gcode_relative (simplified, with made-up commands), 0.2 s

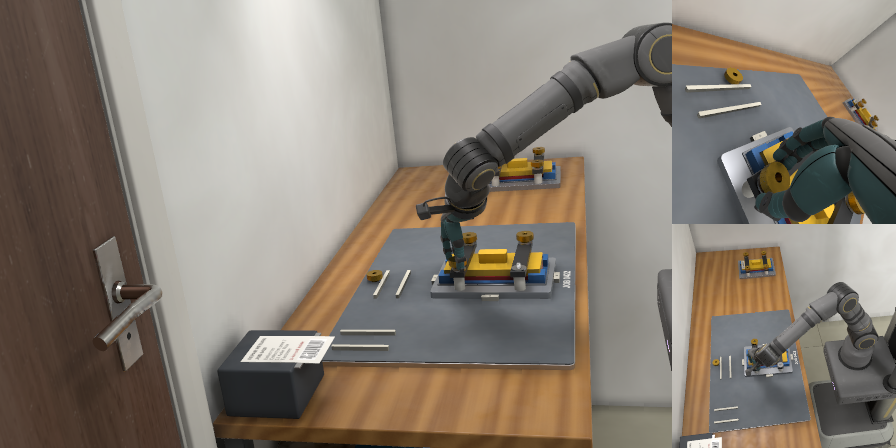R 500 44 836, 0 0 -100, 36 -93 0, 35, tips 12 15 105, 20 63 106, 5 63 106. Base. Camera 285 1287 1338, 30 -90 -31, -95 -27 -14

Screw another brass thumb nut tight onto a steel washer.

G91 G1 X-0.5 Y0.1 Z-0.3 A0.0 B0.0 C21.8 S35.8
